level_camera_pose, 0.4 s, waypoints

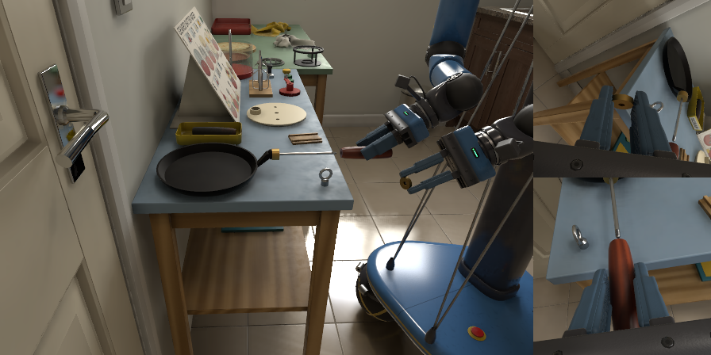R 224 364 731, -82 57 -5, -6 0 100, 27. L 263 343 563, -88 47 -5, -40 -68 62, 22. Base. Camera 418, 1 52 86, 100 -1 0
R556591433418557495494500600027 L566586391412547495460432562022 B500500500

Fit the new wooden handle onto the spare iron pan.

R535591432419558495494500600000 L566586391412547495460432562000
